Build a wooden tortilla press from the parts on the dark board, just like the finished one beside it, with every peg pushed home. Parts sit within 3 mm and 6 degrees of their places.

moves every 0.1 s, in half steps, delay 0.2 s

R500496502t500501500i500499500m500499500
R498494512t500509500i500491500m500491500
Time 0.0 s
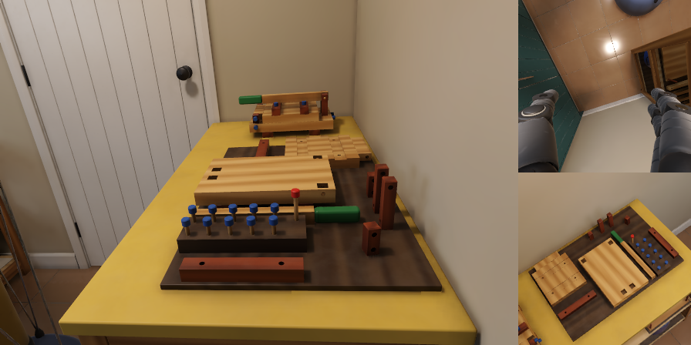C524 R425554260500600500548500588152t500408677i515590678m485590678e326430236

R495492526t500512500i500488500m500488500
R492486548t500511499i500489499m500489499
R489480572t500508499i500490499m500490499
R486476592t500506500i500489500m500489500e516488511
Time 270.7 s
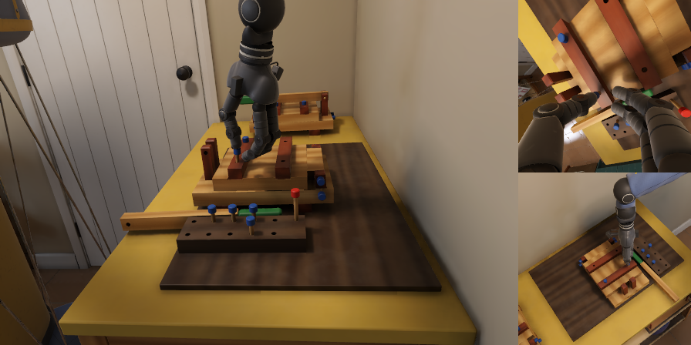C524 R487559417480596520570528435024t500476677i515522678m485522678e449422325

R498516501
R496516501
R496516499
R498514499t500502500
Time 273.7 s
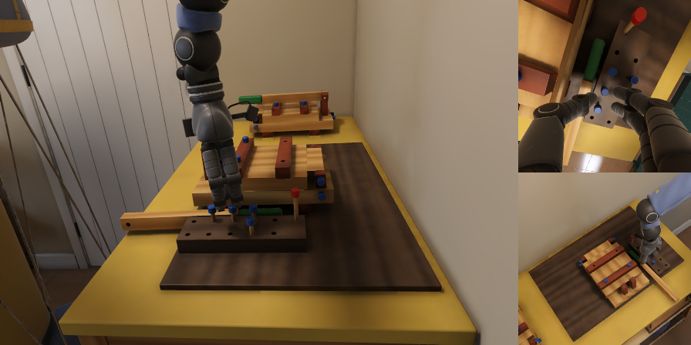C524 R478573392507599491520490403024t500476677i515522678m485522678e441428316

R498518501502502501500
R496516501
R497510503
hold
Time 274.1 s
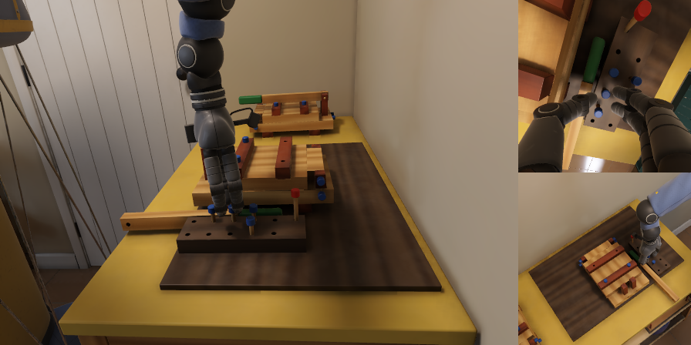C524 R478577392506599492519491402024t500476677i515522678m485522678e441430316

hold
hold
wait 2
R498498501t500505500i500495500m500495500
hold
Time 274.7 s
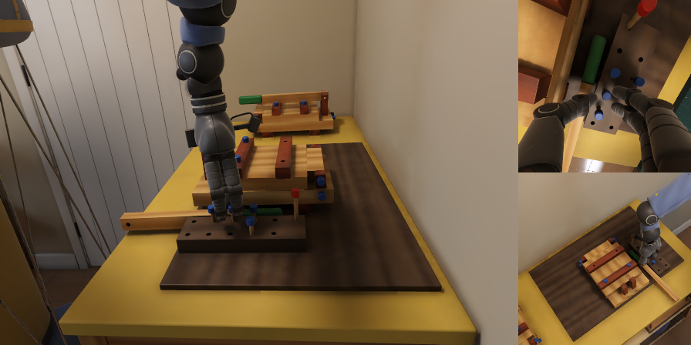C524 R478578392506599492519491402024t500476677i515522678m485522678e441430317

Rt500505500i500495500m500495500
R497498503t500505500i500495500m500495500
Rt500505500i500495500m500495500
Rt500505500i500495500m500495500
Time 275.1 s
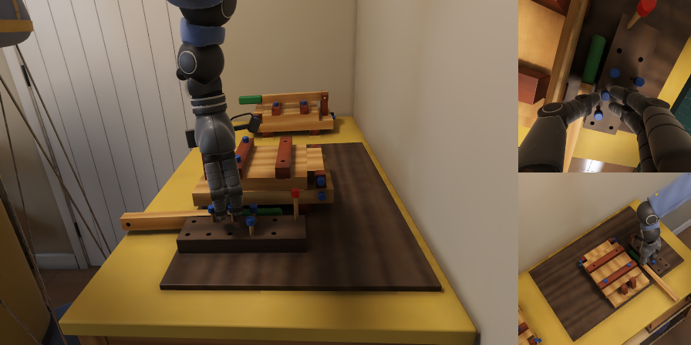C524 R478579392506599492519491402012t500482677i515517678m485517678e441430317

Rt500499500i500500499m500495500
Ri500500499m500495500
Rm500495500
R498496501t500507498i500495499m500497499
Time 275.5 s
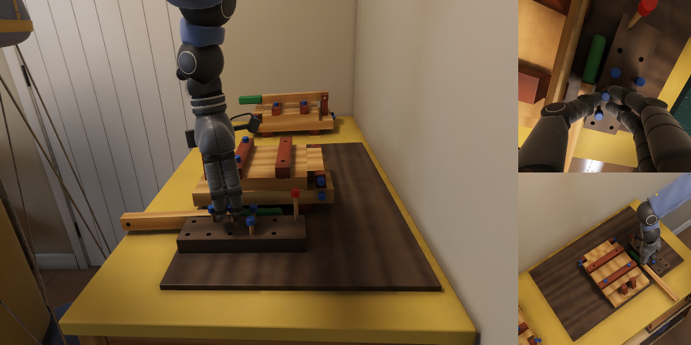C524 R478579392506599492519491402008t500482677i515516678m485510678e441430317

R498488501t500516494i500488496m500492496
R499476502t500522490i500482493m500487493
R499456504t500521489i500479491m500488493e496476493
R500438508500498500500t500519490i500477490m500491495e496466491
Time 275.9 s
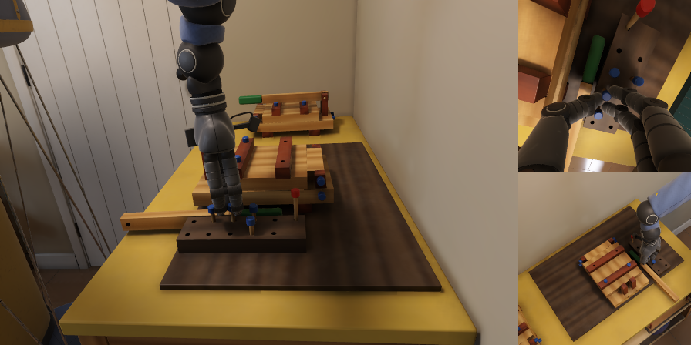C524 R478576392506599492519491402000t500488675i515517679m485501674e441429316

R504416515500494500500t500519491m500493497e497460495
R509404527498492501500t500518491m500494497e504456501
R519400541498490499500
R527412557496488499500
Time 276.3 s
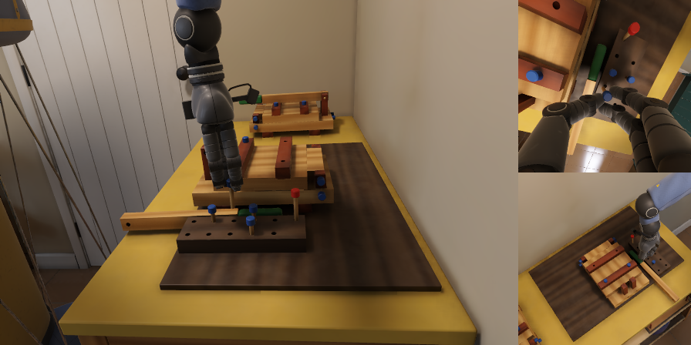C524 R479560395507599492522491403000t500489675i515517679m485500674e440420315

R539438579496488499500
R546466598498488499500e562484581
R553486608498488499500e569494598
R554494612497488497500e566500605
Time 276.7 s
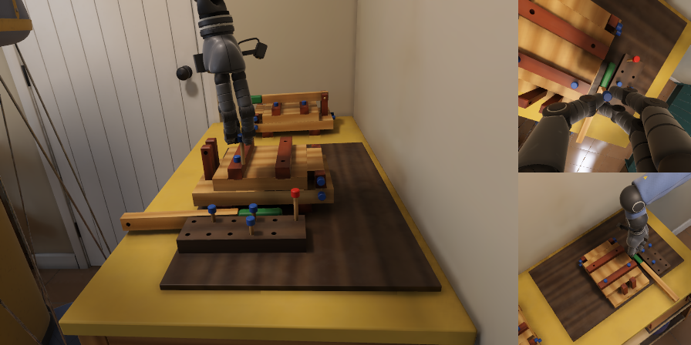C524 R487547411509599491531489405000t500489675i515517679m485500673e450414327

R554498614497488497500e561502608
R554496614499486496500
R550498605499488496500
R543502592499490498500
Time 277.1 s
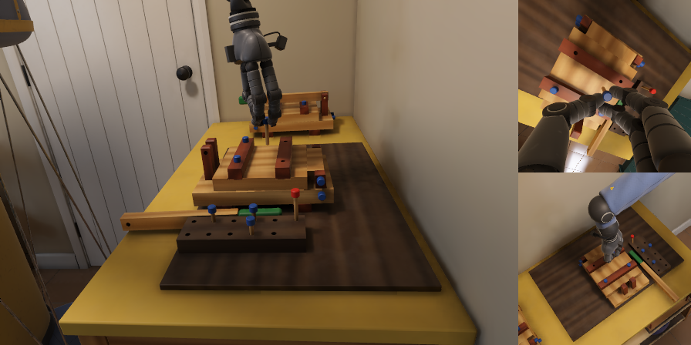C524 R500547434511599490539487409000t500489675i515517679m485500673e464414351

R530510567499492498500
R517514541
R506512517501498498500t500517492i500476489
R499508504
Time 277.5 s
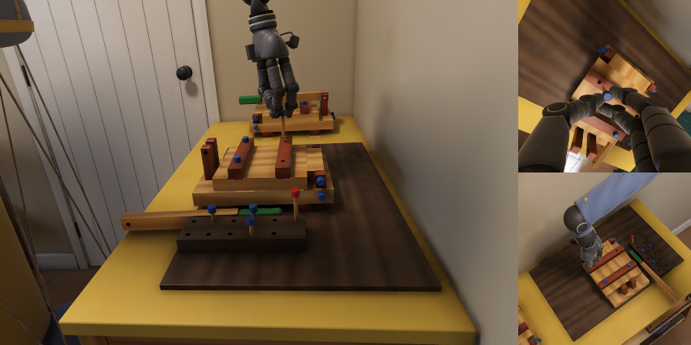C524 R507549449512599490544485411000t500489675i515517679m485500673e470416366

R496504499
hold
hold
hold
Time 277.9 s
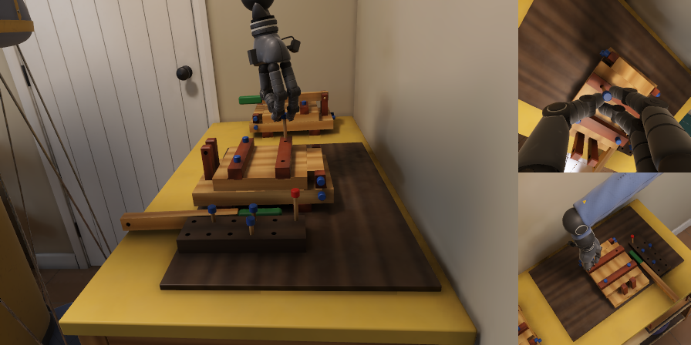C524 R508551450513599491544486412000t500488675i515516679m485500673e470417366

hold
hold
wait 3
R499500502
R499504504502500501500
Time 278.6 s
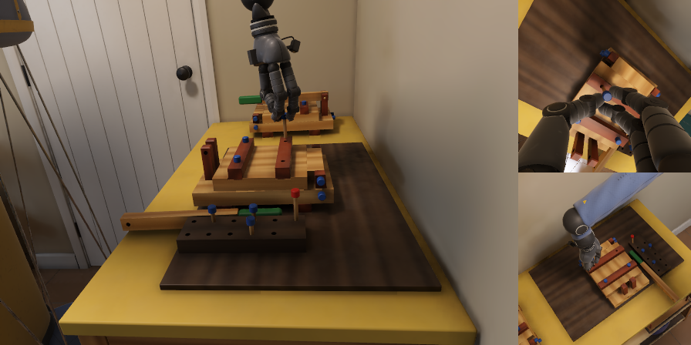C524 R508551450513599491544486412000t500488675i515516679m485500673e470417366

R499508504
R499506502
R498506501
R496504501i500475488
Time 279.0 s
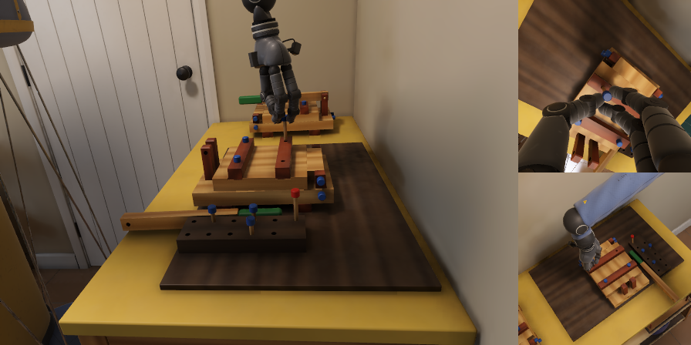C524 R508553450512599492545487411000t500488675i515516679m485500673e470418366

R496506501
R498506501
R498510501
R498514501
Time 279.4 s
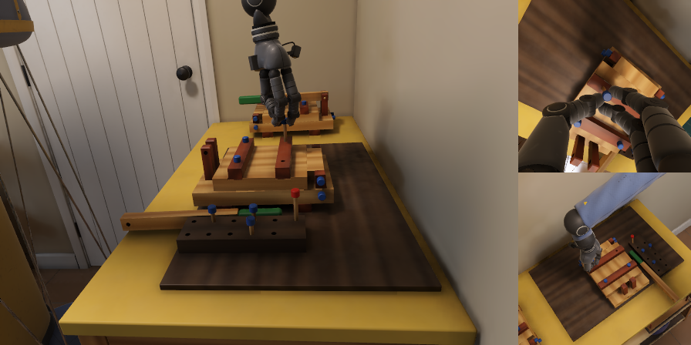C524 R508555450512599492545487411000t500488675i515516678m485500673e470420366

R497518503
R497516503
R497512503
R499510502
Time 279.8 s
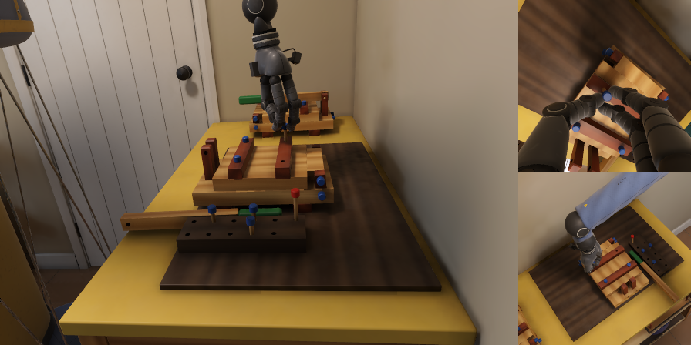C524 R508559450512599492545487411000t500488675i515516678m485500673e470422367

R499508502
R498506501t500516493i500475488
hold
hold
